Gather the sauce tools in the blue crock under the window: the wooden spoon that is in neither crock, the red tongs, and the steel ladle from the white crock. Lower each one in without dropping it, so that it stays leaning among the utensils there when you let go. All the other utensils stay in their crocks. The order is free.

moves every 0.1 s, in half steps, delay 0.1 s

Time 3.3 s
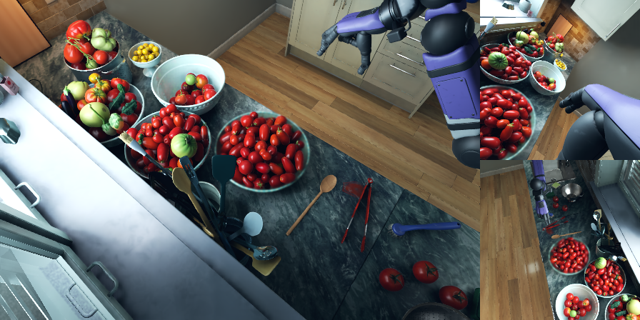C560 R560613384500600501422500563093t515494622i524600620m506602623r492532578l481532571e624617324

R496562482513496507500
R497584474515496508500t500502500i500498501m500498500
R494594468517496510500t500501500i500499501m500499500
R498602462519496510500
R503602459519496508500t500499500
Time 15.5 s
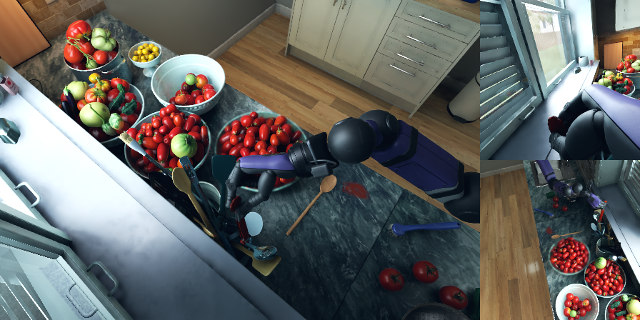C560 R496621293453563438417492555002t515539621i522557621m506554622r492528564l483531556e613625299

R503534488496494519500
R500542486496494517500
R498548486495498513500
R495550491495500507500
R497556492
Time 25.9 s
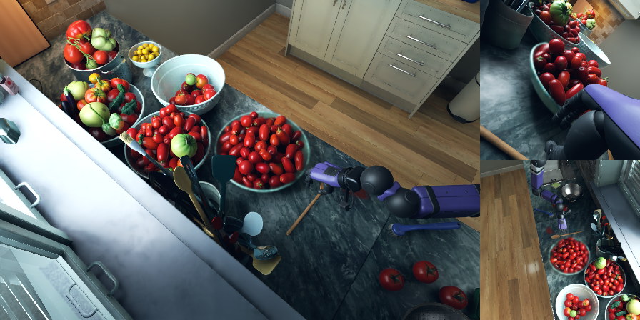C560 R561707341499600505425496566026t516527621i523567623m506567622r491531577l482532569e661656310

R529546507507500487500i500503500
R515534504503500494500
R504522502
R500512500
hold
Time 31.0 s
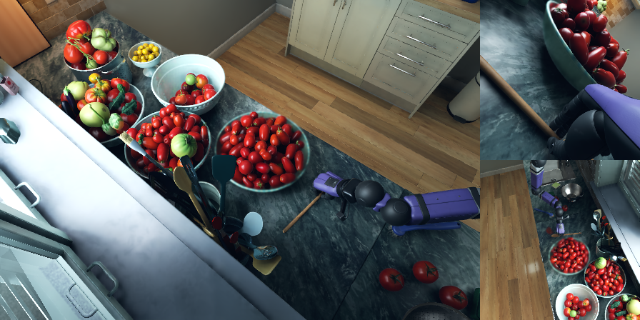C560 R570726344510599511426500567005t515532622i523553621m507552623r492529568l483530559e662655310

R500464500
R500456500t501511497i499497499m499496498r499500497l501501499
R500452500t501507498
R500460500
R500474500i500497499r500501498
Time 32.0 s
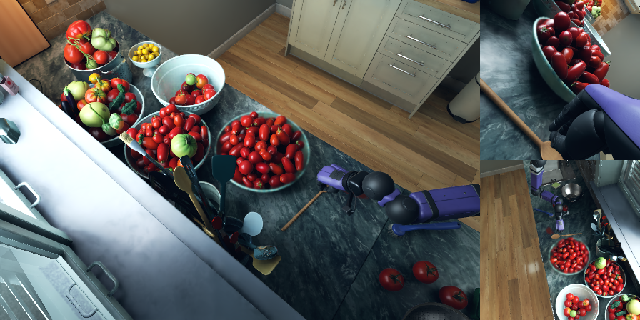C560 R570713344509599511426500567000t516541620i523550620m506548622r492529564l483531556e661655312

Rr499501502l501500504
R500504500t500498500i500502501m500502501r500500503l501499504
R500506500500502500500t500493500i501509502m501510501r500500503l500501508
R498514498500504500500t499488501i500515503m500515501r500500507l500501506
R496520498500506500500t499488501i500515502m500516500r499500507l499502510
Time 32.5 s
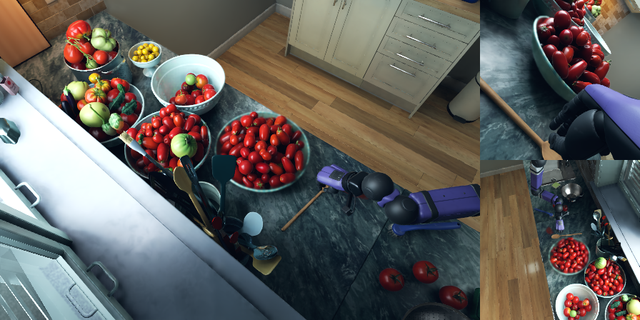C560 R570713344510599511426500568000t516538621i524554621m506552623r492529568l483530561e661656312

R496526498498508500500t500492501i500510501m500511500l500501507
R498528500498508500500i500504500r500501503l500501505
R498526498500508500500r500501502
R496526498500506500500
R496526498500504500500r500501501
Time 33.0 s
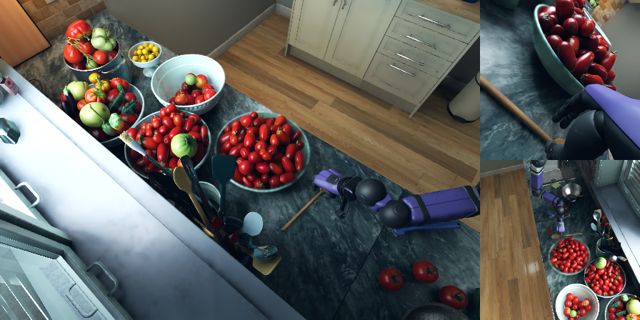C560 R569720343510599509431500573028t515526622i524569623m506569623r492530577l482532570e659656312

R500526500
R500524500500502500500
R500522500
R500516500
R500510500
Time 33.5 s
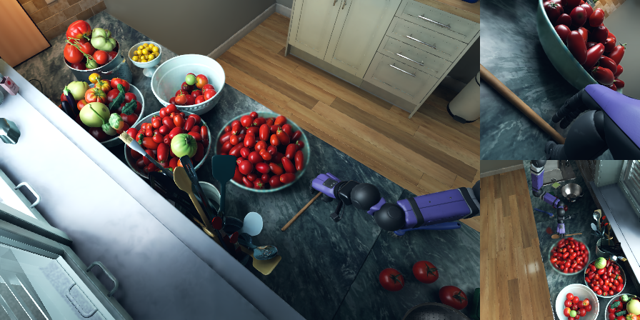C560 R568727343511599509433500574028t515526622i524569623m506569623r492531578l482532570e657657312

R500506500
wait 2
Rt501505500i500493500m500495500
hold
Rt501506500i500493499m500495500
Rt501506500i500494499m500495500
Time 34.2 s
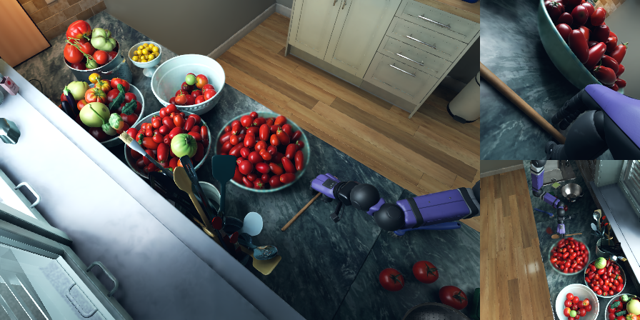C560 R568727343511599509433501574024t514527622i524564623m506566623r492531578l482532570e657657312

Rt501507499m500495500
Rt501507499i500498500m500495500
Rt501508499i500497499m500494500
Ri500496499m500495500
Rt501508499m500494500
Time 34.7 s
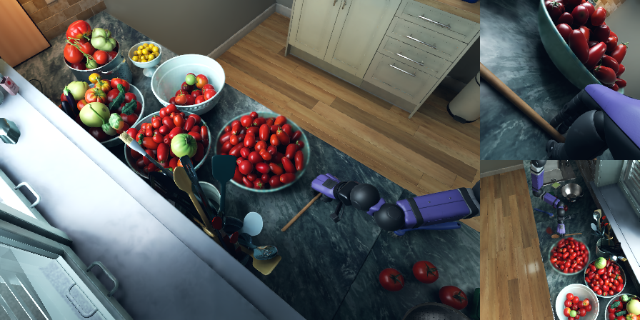C560 R568727343511599508433501574014t514529623i524558622m506558623r492531578l482532570e657657312

Ri500502501m500495500
Rt501508499i500498499
Rt501503499i500497499m500500499
Ri500497499
R502506502t501505499i500509502m500497499
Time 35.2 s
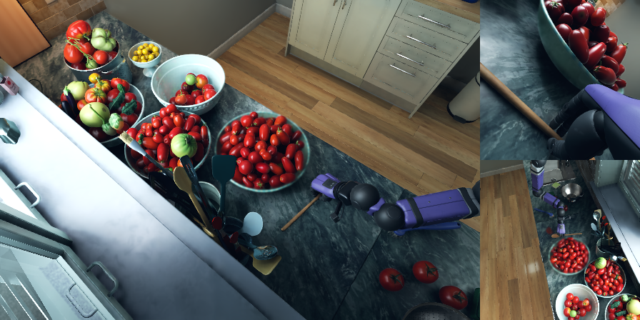C560 R568727343511599509433501574008t514532623i524555621m507554624r492531578l482532570e657657312

Rt502510498i499507502m499494499r500500499l501500500
Rt502514496i499503501m499492497r500499496l501499497
Rt502515495i499498499l502499496
Rt502515495i500496499m499492496r500499496
Rr500499496l502500496
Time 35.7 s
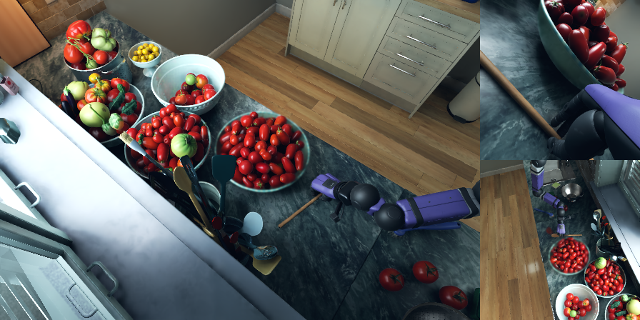C560 R568727343511599509433501574009t514533622i523560622m506553624r492531575l482531568e657657312

Rt501513496i500499500m499491496r500499496l501499496
Rr500499496l501499496
Rr500499496l501499496
R500500500500500500500r500499496
R502498500r500499496l500500497
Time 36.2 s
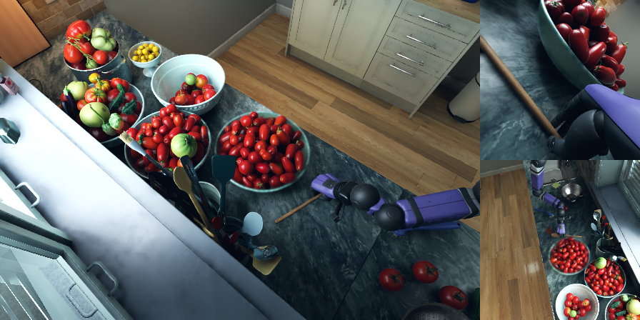C560 R568727343511599509433501574007t515534622i523558622m506553624r492529571l484530562e657657312

R500494500r500499496
R500488500t499511496i499497499r500500496
R498484500l500501499
R500482500
R502478498t501503499i501502500m500499499r499501498l501501501
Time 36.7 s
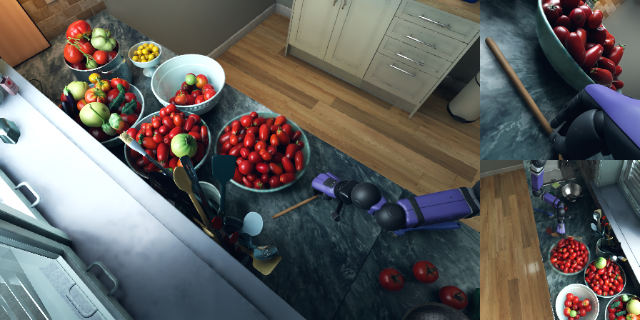C560 R568725343510599509433500574000t515541620i522557621m505549622r492528566l483530558e657657312

R502468500t501504499i501502501m500498499
R500460500t500499502i501503501m501502501r499503513l499502513
R498458500t499500502m501502501
R500468500t499501502i500499500
R500480500500500498500t499503501i500496499l500501504
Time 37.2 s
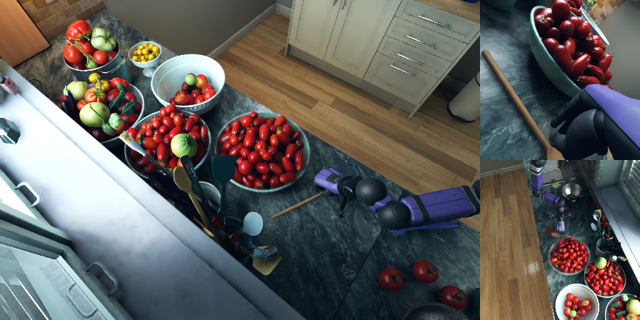C560 R568716343510599509433500574000t516541621i523560622m506551623r492531575l482532567e657657313

R500490500
Ri500496499
hold
R500500500t500497500i500499500m500503500
R500502500500502500500t500489499i500508502m500513501
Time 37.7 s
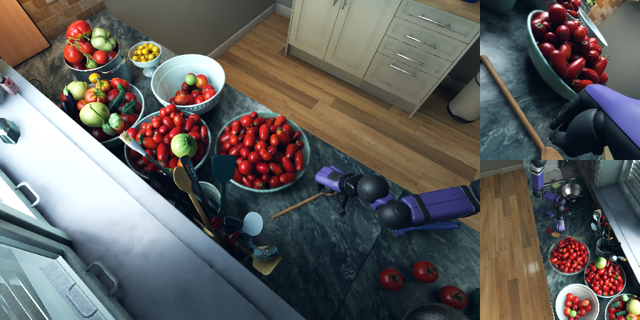C560 R568713343511599509433501574000t515543623i523555621m507552623r491532579l482532570e655657313

R500506500500506500500t499484500i500512502m500512500
R500514502500510502500t500487499i500512501m500511499
R500522502500516502500t500493500
R502526502500520502500
R500526500500520502500
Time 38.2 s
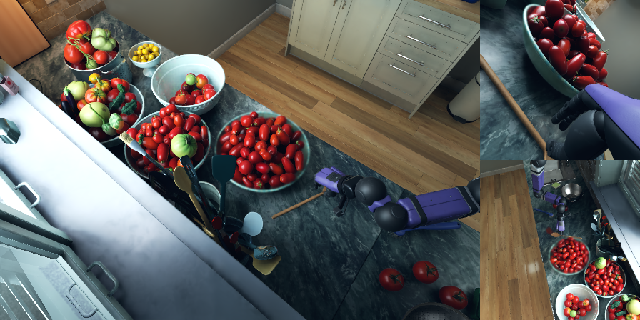C560 R568715343511599508437500578022t515529622i523566623m507565623r491532579l482532570e653658313

R502528502500518500500
R500526502498514500500
R500524500498510502500
R502522500
R500520500
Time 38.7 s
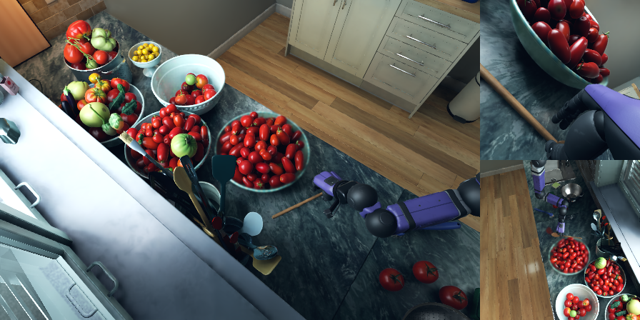C560 R569723343511599506451500587025t515528622i523568624m507567623r491532579l482532570e649659313

R500516500
R502514502
R500508500
R500504500
hold
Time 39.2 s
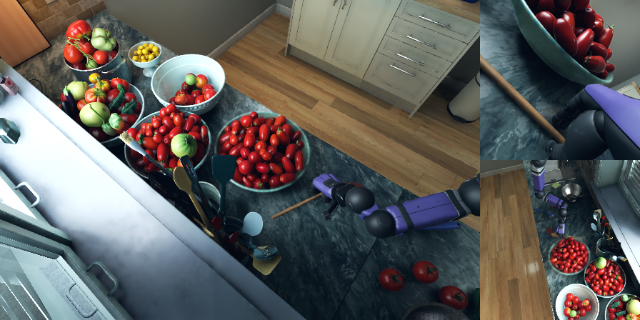C560 R569727343510599506451500587025t515528622i523568624m507567623r491532579l482532570e649659312

hold
Rt500506500i500491498m500496500
hold
Rt500506500i500493499m500496500
Rt500505500i500499500m500495500
Rt500505499
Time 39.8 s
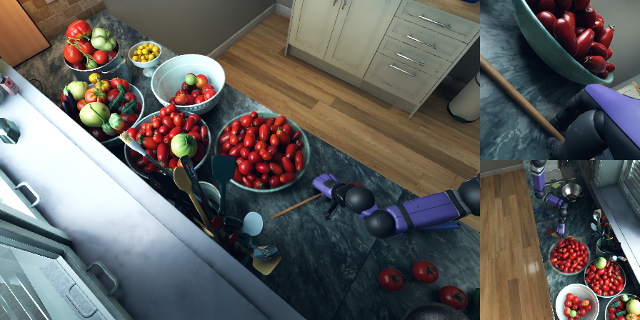C560 R569727343510599506451500587015t515532622i524559622m507563623r491532579l482532570e649658313

Rt500505499i500498499m500495500
Rt500505500i500496499m500495500
Rt500499500i500502500m500495500
Rt500502499i500504501m500499500
R500502500t501508497i499501500m499498498r500499497l501500499
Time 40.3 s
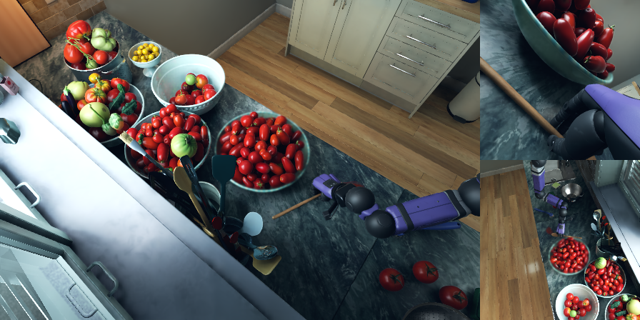C560 R569727343510599506451500587008t515535623i524559622m507558623r491532579l482532570e649658313

Rt502514495i499497499m499496497r500499496l501499496
Rt502514495i499495499m499494497l502499496
Rt501511496i499495499m500492497r500499496l502499496
Ri499494499r500499496l502499496
Rr500499496l501499496
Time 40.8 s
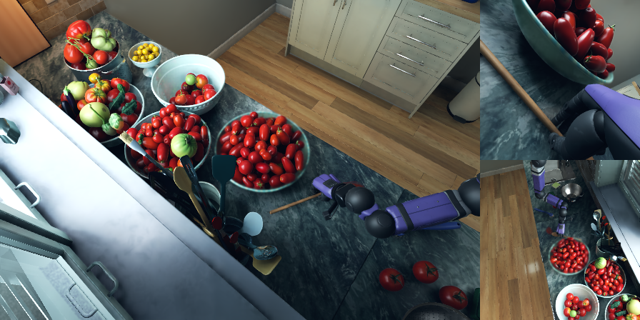C560 R569727343510599506451500587007t516538621i523561623m506558623r491531575l483531566e649659313

Rr500499496l501499496
Rr500499496l500500496
R500500500
R500498500i500496499r500499496l500500498
R500496500r500499496l500500498
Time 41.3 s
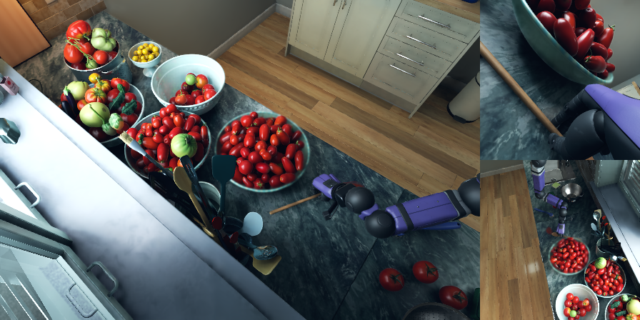C560 R569727343510599506451500587006t516538622i523560622m507558623r492529569l484530559e649659313

R500492500
R500490500500498500500t500511495r500500496l500501499
R500486500500496500500
R500482500500494500500
R500476500500490500500
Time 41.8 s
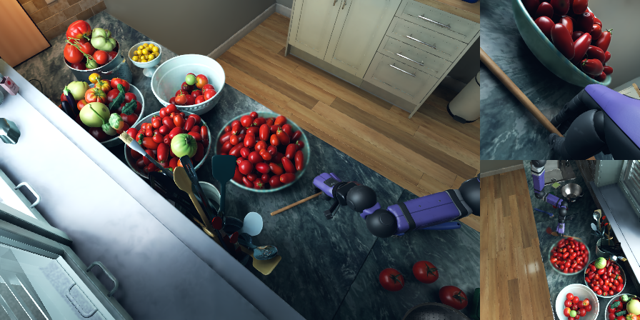C560 R569724343510599506449500586006t515538621i523560622m507558623r492528565l483531557e650658313

R500472500500486500500
R502470500500482500500
R500470500500482500500
R500476500500484500500
R498484500500490500500
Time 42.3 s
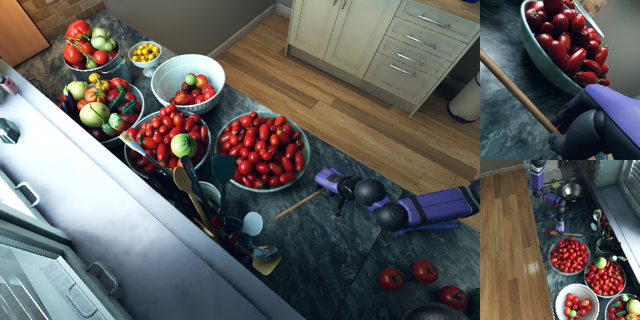C560 R569717343509599507438500578006t515537621i523560622m507558623r492528565l483531557e655657313

R502494500
hold
hold
hold
R498492500502496502500
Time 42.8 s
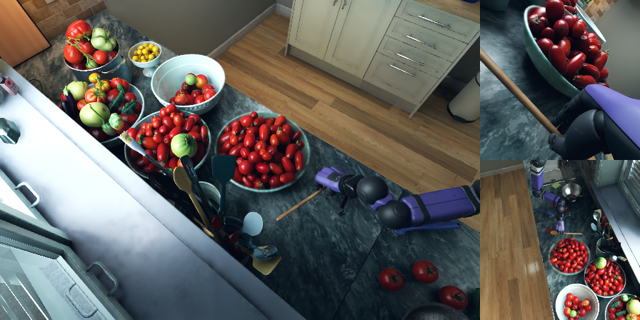C560 R569716343509599507436500576006t515537621i523560622m507558623r492528565l483531557e656657313

R498484498504492504500
R498470496511486505500
R496458496515480504500
R490446497517474506500t499511496m499492496r500500498
R484438498519470508500
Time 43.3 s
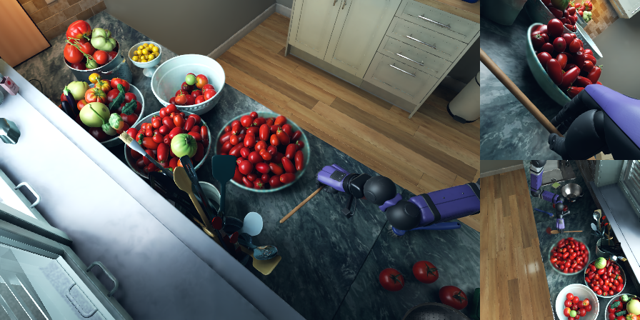C560 R568710343505599515428493569006t515537621i523560622m507558623r492528565l483531557e660656315

R480436498521470508500
R473434497523470507500
R470434498523470509500
R468434498525472509500
R466436498525472507500
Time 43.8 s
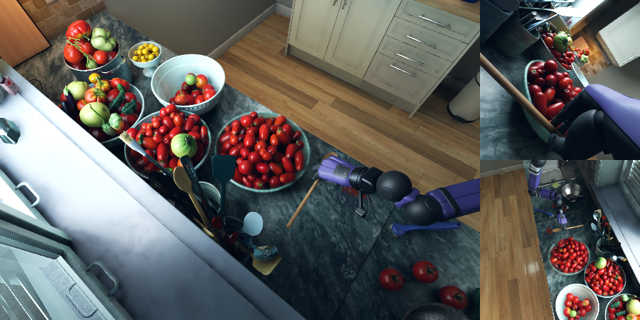C560 R561691343490593535413475542006t515537621i523559622m507557622r492528565l483531556e665654318

R463434494525472507500
R463434494525474507500
R463434492527474509500
R461434491527474509500
R462434488527474507500
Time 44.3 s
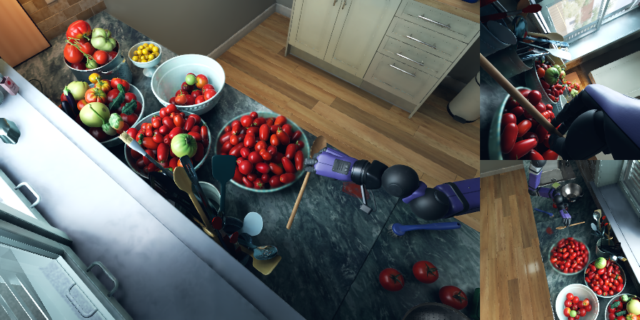C560 R550673342474581552408463512006t515537621i523559622m507557622r492528565l483531556e666654317

R460434485529474507500
R464436482529474507500
R463436480529474509500
R461436480529476509500
R463438478529476509500
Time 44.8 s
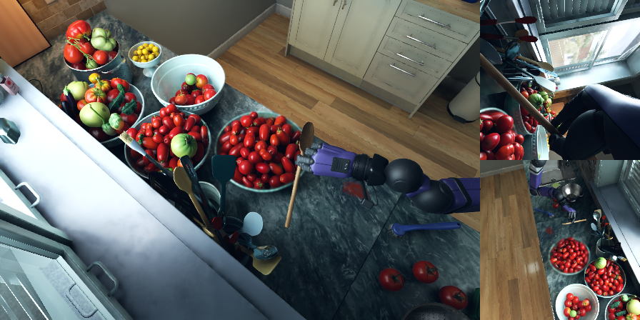C560 R539656338456564563411458480006t515537621i523559622m507557622r492528565l483531556e664654313

R463438474529476509500
R464442470529478509500
R462442468529478509500
R464446466529476507500
R464450466529476509500
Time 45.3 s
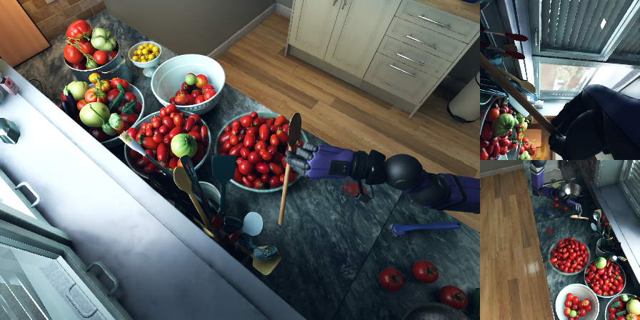C560 R529639331438543566422462451006t515537621i523559622m507557622r492528565l483531556e659656310

R463454462531478508500
R463458462531478508500
R461464462531478506500
R464470464531478506500
R463476462531480506500
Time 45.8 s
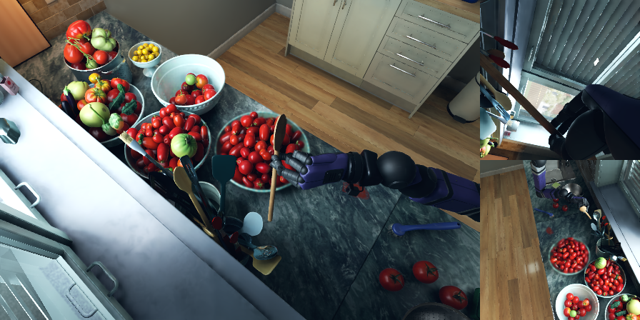C560 R518627321423520561436474428006t515537621i523559622m507557622r492528565l483531556e650658308

R464482464531480506500
R464486466531480506500
R466492470533480506500t501512496
R470498471533480504500
R471502473533480504500
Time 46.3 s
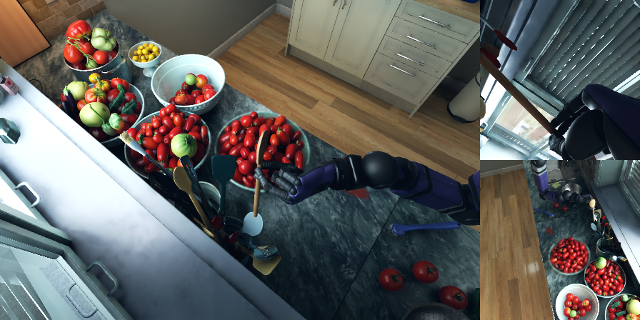C560 R509623312413499548452495413006t515537622i523559622m507557622r492528565l483531556e640660308

R473502477529482505500
R480504482525486503500
R486504488518490502500
R491502493512492501500
hold
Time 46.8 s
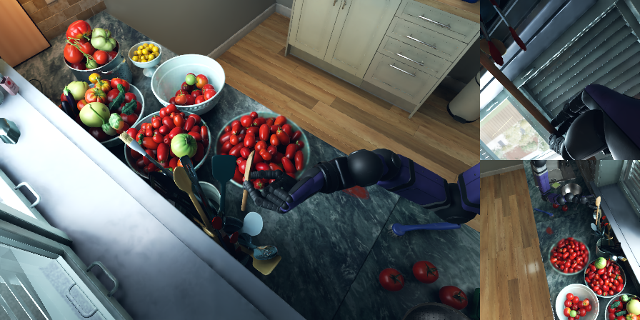C560 R503623306407487535463514408006t515537622i523559622m507557622r492528565l483531556e632660309

R498500498
hold
hold
R496508498
R491520495
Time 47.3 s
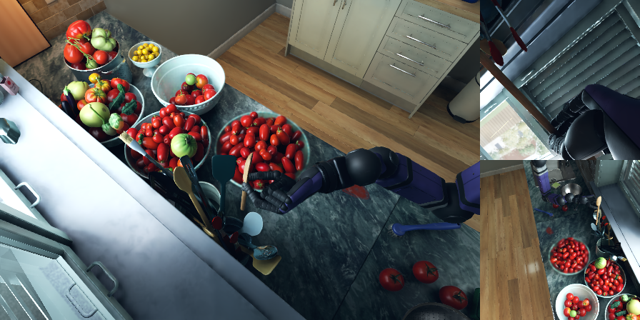C560 R503623306407486534465515408006t515537622i523559622m507557622r492528565l483531556e631660309

R485538490500498500500
R480552486498496500500
R483560490498496500500
R487564493500496500500
R492564499500496500500
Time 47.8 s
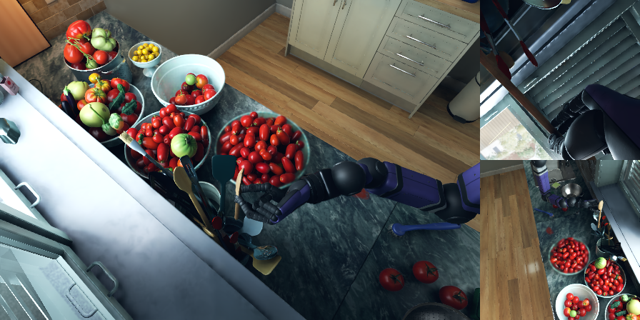C560 R499635303406487532467514407006t515537622i523559622m507557622r492528565l483531556e632660309

R494562503500494500500
R496560504500494500500
R496560504500494500500
R496558502502492500500
R496556504502492498500
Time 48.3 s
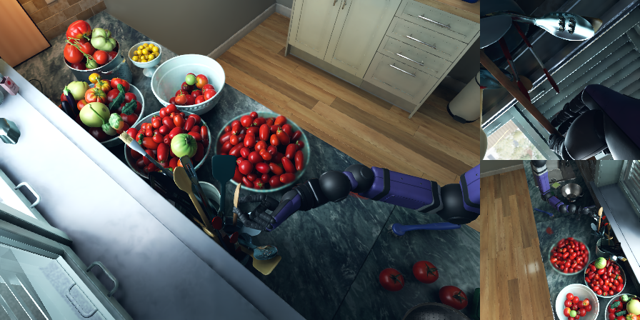C560 R498650303405486527471514405006t515537622i523559622m507557622r492528565l483531556e633660309

R496554504500492498500
R498554504500494500500
R496548502500494500500
R496544502500494500500
R496540504500494500500
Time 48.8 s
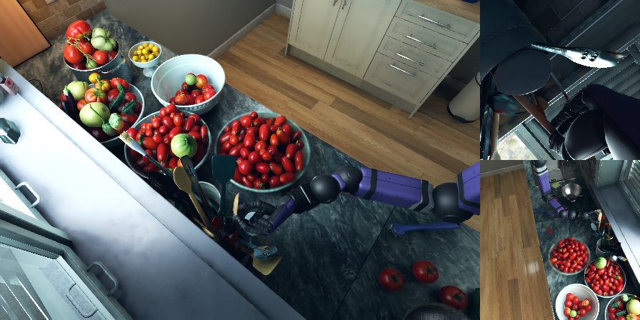C560 R497665304403487520478514404006t515537622i523559622m507557622r492528565l483531556e631660310

R498538502502494498500
R498538502502494498500
R498536502500494500500
R500534504500494502500
R504530504500494502500
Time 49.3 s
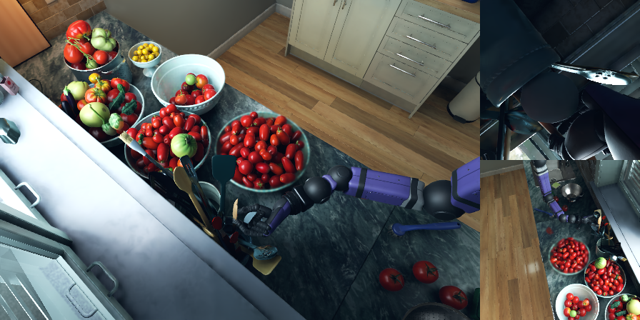C560 R496675305402487515483515403006t515537622i523559622m507557622r492528565l483531556e626660311

R510524503500494504500
R515516504501494506500
R517510504501494508500
R515508504501494508500
R512506503501494506500
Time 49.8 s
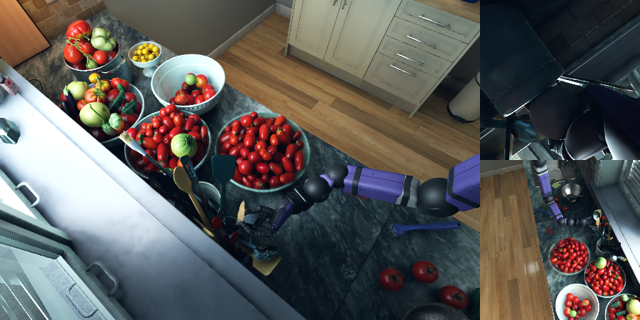C560 R500680305402481510488514402006t515537622i523559622m507557622r492528565l483531556e624660313

R508504503
hold
hold
hold
hold
